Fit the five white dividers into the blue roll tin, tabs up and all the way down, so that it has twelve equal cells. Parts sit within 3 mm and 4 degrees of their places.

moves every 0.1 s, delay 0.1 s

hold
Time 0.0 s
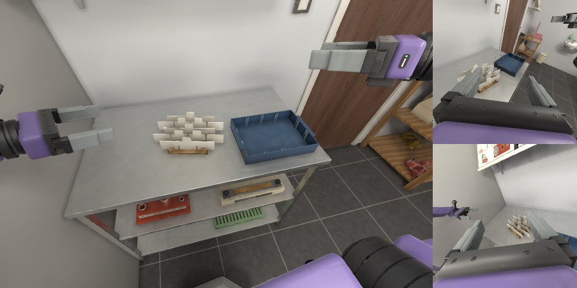C548 R549539342417520552556517581094e628593272 L439571331575525561564497423094e452514250

Le496498497
Le490495493
Le485493490
hold
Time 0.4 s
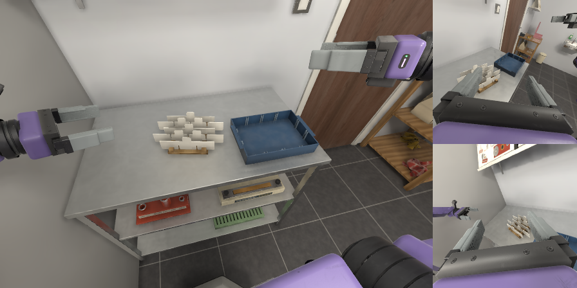C548 R549539342417520552556517581094e628593272 L439571331575525561564497423094e451513249

hold
hold
R500500500
hold
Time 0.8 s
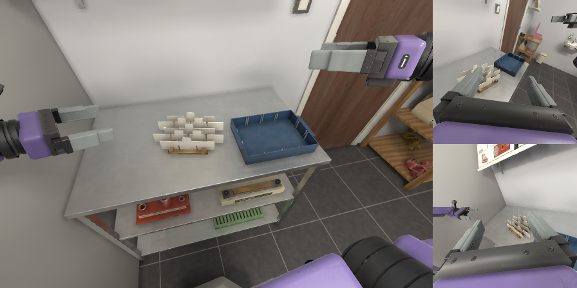C548 R549539342417520553556517581094e628593272 L439571331575525561564497423094e448512248

hold
hold
B507500495
B520500486
B536499475
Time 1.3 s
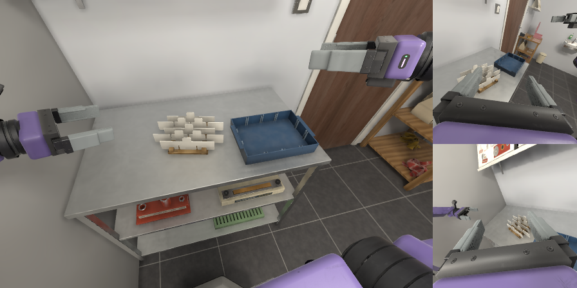C548 R549538342417520553556517581094e628593273 L439570332575525561564497423094e448512248

B549499466
B557498460
R500501503 B558498459
B553498462
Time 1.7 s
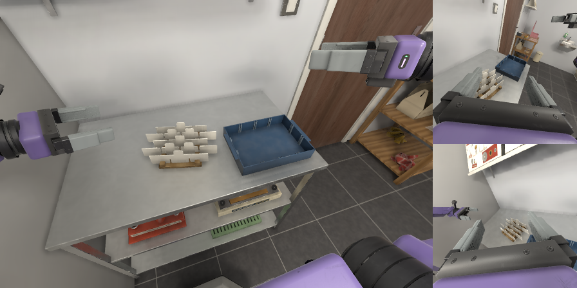C548 R549539342417520553556517581094e628593272 L439571331575525561564497423094e448512247

L502498497 B542499472
B527499482
R500499497 L500498496
R500498495
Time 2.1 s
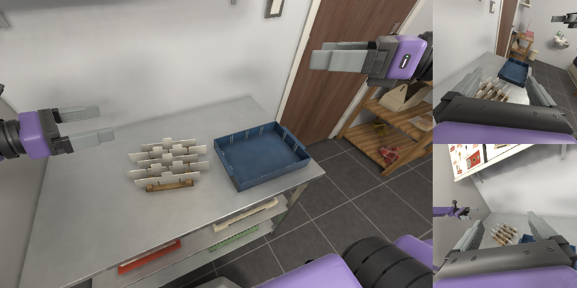C548 R549539342417520552556517581094e628593271 L439571331575526561564497423094e448512246

hold
hold
hold
hold
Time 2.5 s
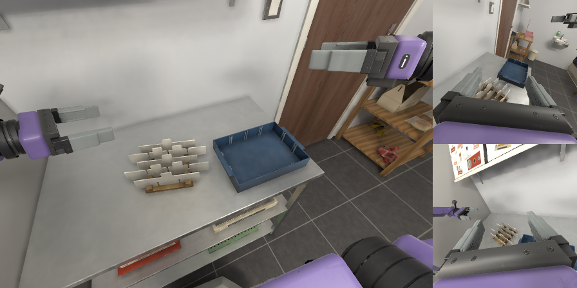C548 R549538342417519553556516581094e628593273 L439570332575525561564497423094e448512248

hold
hold
hold
hold
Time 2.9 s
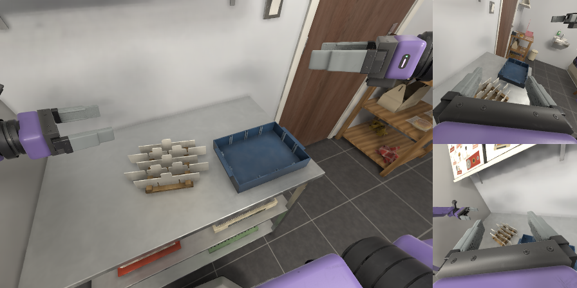C548 R549539342417520553556517581094e628593272 L439571331575525561564497423094e448512248

hold
R490508501500498498460
R479517501500495495460
R464529501500492491460
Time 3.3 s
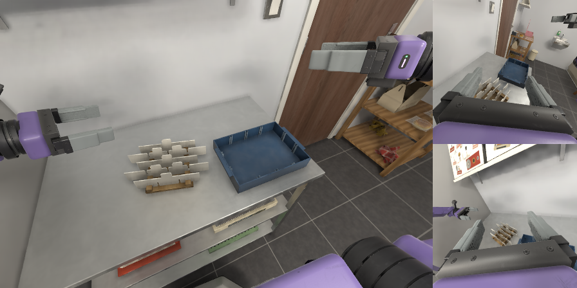C548 R548539342417520552555516582085e628593272 L439571331575526561564497423094e448512247

R454538503499490488469
R447544503499488486500
R444547503499487485500
R443548503499487485500
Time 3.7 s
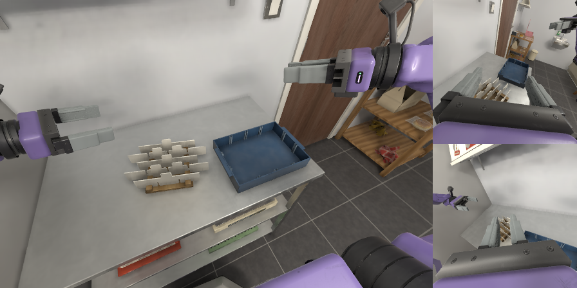C548 R535550343415530544549511587024e628588276 L439571331575525561564497423094e448512248

R443548503499487485500
R444549503499487485500
R444548503500487485500
R444548503500487485500
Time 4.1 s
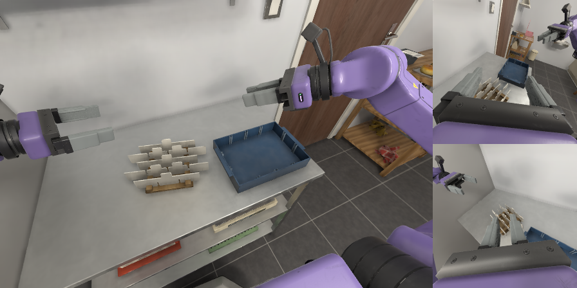C548 R516565344416545531536505593024e625576285 L439571331575526561564497423094e448512248

R444548503500487485500
R444548504499487485500
R445548504499487485500
R445548504500487485500
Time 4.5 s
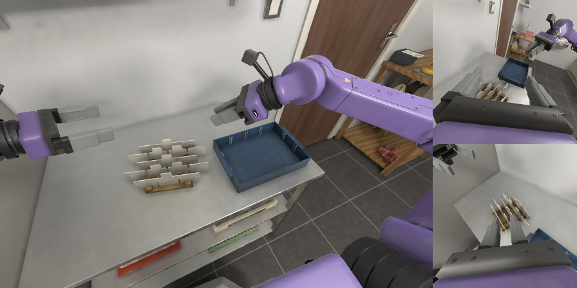C548 R498581345421559518522500597024e616562299 L439571331575526561564497423094e448512248

R445548504500487485500
R445547504500487485500
R445547504500488486500
R445547504500488486500
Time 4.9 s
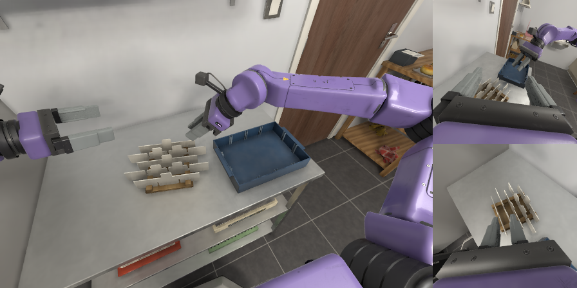C548 R481597347431572506507498600024e597552313 L439571331575526561564497423094e448512247

R445547504500488486500
R447548503500488486500
R451549503500488487500
R463549502500491490500
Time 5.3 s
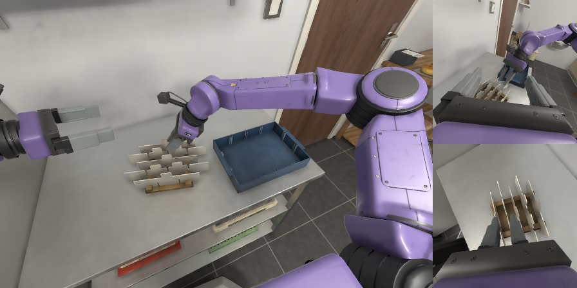C548 R461614348445584496491499600024e566553325 L439571331575526561564497423094e448512247

R476545502500494494500
R489533501
R496519501
hold
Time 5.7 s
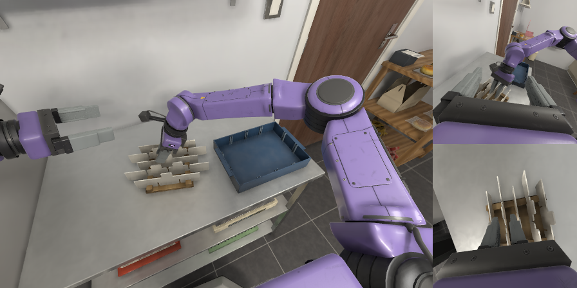C548 R453627348452587492484501599024e557558327 L439571331575525561564497423094e449512247

hold
hold
R500500500
hold
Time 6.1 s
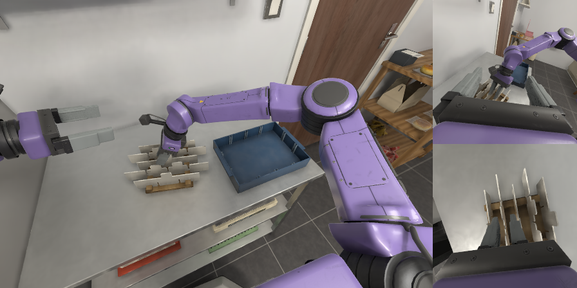C548 R453629349452587492484500599024e556559327 L439571331575525561564497423094e448512248

R497505498
R492513495
R486523493
R483529493
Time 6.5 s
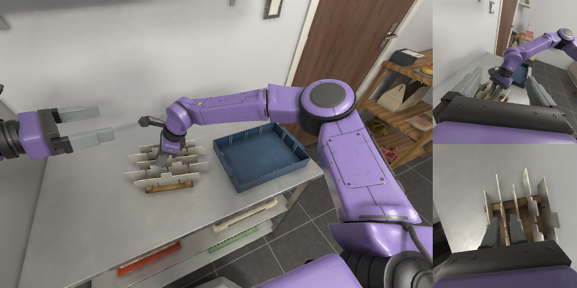C548 R451631348452587492484500599024e555559327 L439571331575525561564497423094e448512248

R483530495
R485528496
R489521498
R493512499
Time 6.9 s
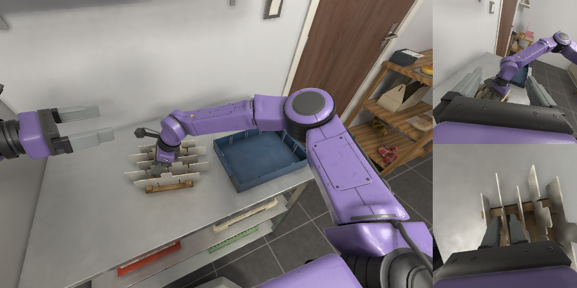C548 R446641346452587492484500599024e549564328 L439571331575525561564497423094e448512247

R497505500
R499501500
R500500500500500500476
hold
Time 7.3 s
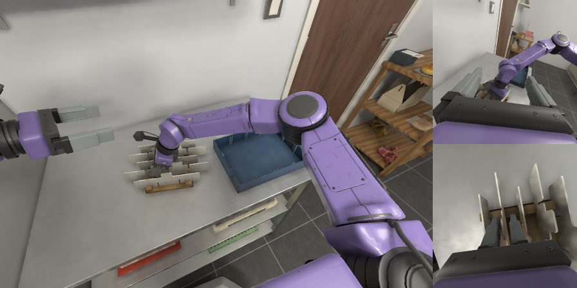C548 R445643346452587492484500599019e547566328 L439571331575525561564497423094e448512248

hold
hold
R500494500
R500482500
R500466500
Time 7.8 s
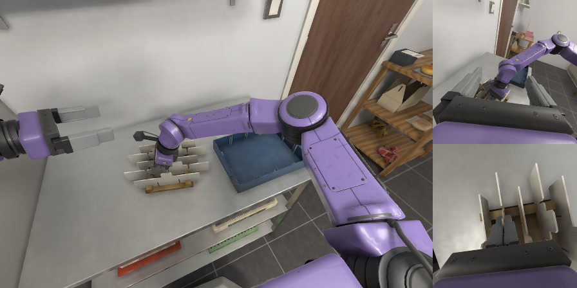C548 R445643346452587492484500599007e547566328 L439571331575525561564497423094e448512248

R501449500
R506440502
R516436505500498499500
R530446510500497499500
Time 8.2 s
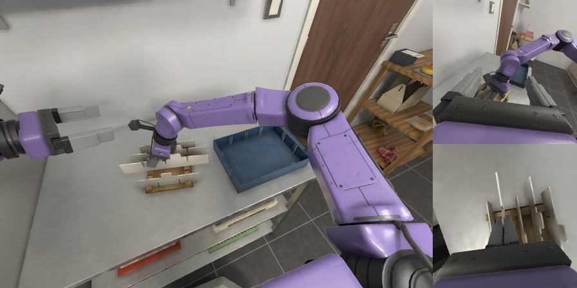C548 R445629346452587492484500599007e550560327 L439571331575525561564497423094e448512247

R546462516500496500500e541482495
R559480520500495500500
R566493523500495500500
R568500523499494499500
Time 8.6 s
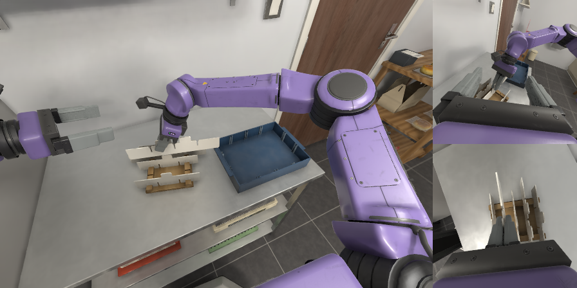C548 R458615351452587491481499598007e562553326 L439571331575525561564497423094e448512248

R568504523499494499500
R568504523499494499500
R568505523500494499500
R569504524500494499500
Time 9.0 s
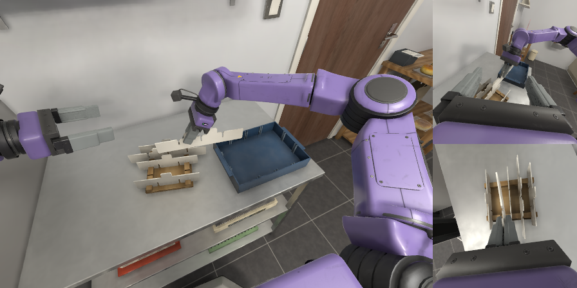C548 R479615358453587488475500597007e578555324 L439571331575525561564497423094e448512247

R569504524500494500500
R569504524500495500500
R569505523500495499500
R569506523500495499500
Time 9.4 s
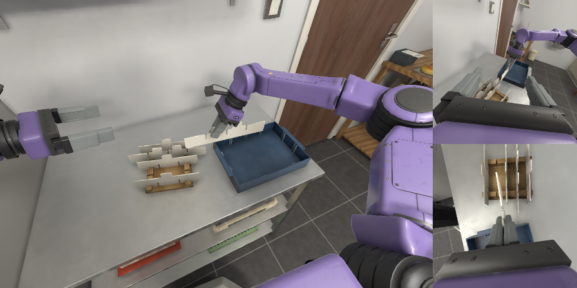C548 R501616366453587485469499595007e590559320 L439571331575525561564497423094e448512247

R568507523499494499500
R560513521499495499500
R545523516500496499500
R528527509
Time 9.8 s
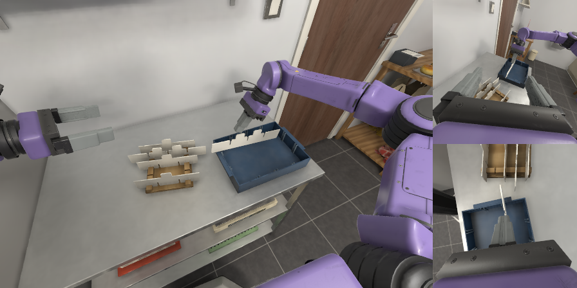C548 R523618373454587482463500593000e597561316 L439571331575525561564497423094e448512248

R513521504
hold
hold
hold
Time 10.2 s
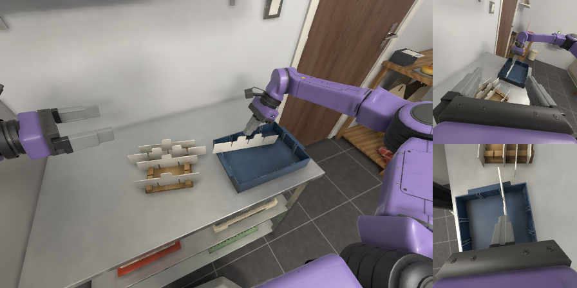C548 R530625376455588482461500592000e599564316 L439571331575526561564497423094e448512247

R500500500500500500528
hold
hold
hold
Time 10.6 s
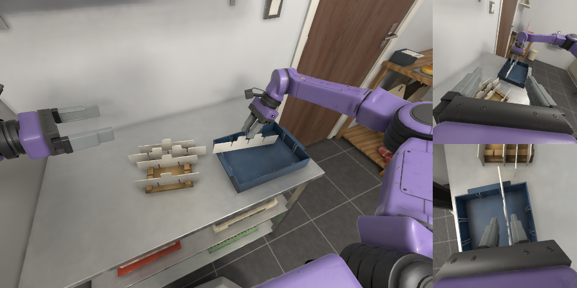C548 R530625376455588482461500592028e599564316 L439571331575525561564497423094e448512248

hold
R496505500499500502500
R491512500498501504500
R486519499497501506500
R484523497497501507500
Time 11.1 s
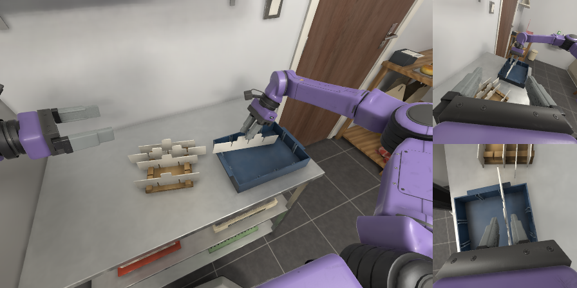C548 R528628376452586480462500593028e598566317 L439571331575525561564497423094e448512248

R485523495497501507500
R487521495497501507500
R491515496
hold
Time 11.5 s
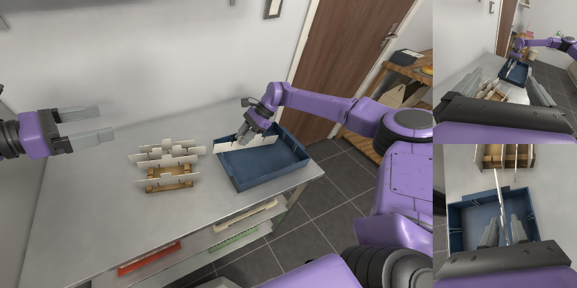C548 R523634374447582478463501593028e597569318 L439571331575525561564497423094e448512248

hold
R499500500500500500472
R500500500
hold
